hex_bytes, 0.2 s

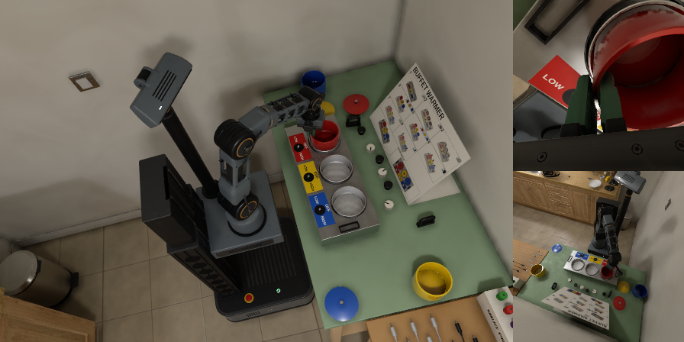R -4 1250 879, 0 100 0, 96 0 -29, 8. Base. Camera 2240, -15 86 49, 98 17 0

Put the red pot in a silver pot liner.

8018008C4800800800FFF800800800
